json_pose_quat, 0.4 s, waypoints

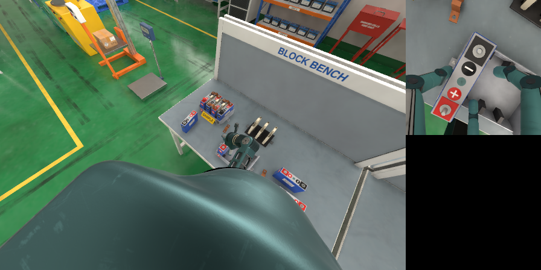R 485 87 96, 23 8 -97, -17 -98 -12, 77, tips 0 -48 153, 41 23 153, -40 23 153. Base. Camera 85 36 869, 41 27 -87, 55 -84 0
{"arm": {"position": [0.485, 0.087, 0.096], "rotation": [0.049, -0.988, 0.090, -0.113], "gripper": 0.077, "thumb": [0.000, -0.048, 0.153], "index": [0.041, 0.023, 0.153], "middle": [-0.040, 0.023, 0.153]}, "base": [0.000, 0.000, 0.000]}

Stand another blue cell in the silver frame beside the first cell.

{"arm": {"position": [0.488, 0.115, 0.152], "rotation": [0.049, -0.986, 0.083, -0.137], "gripper": 0.081, "thumb": [0.000, -0.049, 0.153], "index": [0.043, 0.024, 0.153], "middle": [-0.043, 0.025, 0.153]}}
